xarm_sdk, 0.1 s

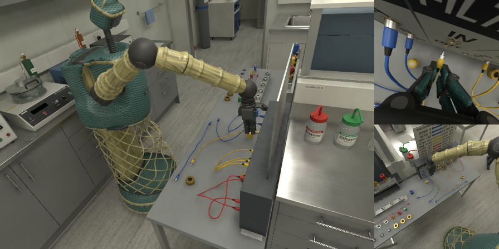R 874 -217 117, 10 -1 -99, -14 -99 -1, 12. Camera 915 -1163 875, -30 74 -60, 95 28 -12
arm.set_servo_cartesian([874.0, -217.0, 116.5, -179.6, -5.9, -8.0])
arm.set_gripper_position(88)

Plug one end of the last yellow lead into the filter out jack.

arm.set_servo_cartesian([883.2, -218.3, 117.1, -179.6, -6.1, -8.1])
arm.set_gripper_position(0)
